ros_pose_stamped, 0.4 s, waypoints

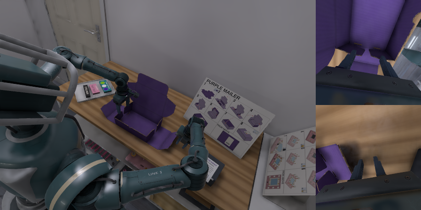R 557 -262 28, -2 17 -98, 13 -98 -18, 30. L 485 131 88, 1 0 -100, -99 -14 -1, 70. Base. Camera 3 -446 821, 61 41 -68, 64 -76 10
right_pose: {position: {x: 0.5572, y: -0.2623, z: 0.0277}, orientation: {x: -0.994, y: -0.066, z: 0.006, w: 0.088}}
right_gripper: {position: 0.0303}
left_pose: {position: {x: 0.4854, y: 0.1310, z: 0.0878}, orientation: {x: -0.755, y: 0.656, z: -0.002, w: 0.003}}
left_gripper: {position: 0.0700}
base: {forward: 0.0000, left: 0.0000, turn_left: 0.000}

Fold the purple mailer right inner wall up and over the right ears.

right_pose: {position: {x: 0.5570, y: -0.2514, z: 0.0216}, orientation: {x: -0.994, y: -0.066, z: 0.006, w: 0.088}}
left_pose: {position: {x: 0.4862, y: 0.1283, z: 0.0695}, orientation: {x: -0.738, y: 0.675, z: -0.002, w: 0.003}}
left_gripper: {position: 0.0699}
base: {forward: 0.0001, left: 0.0000, turn_left: 0.000}
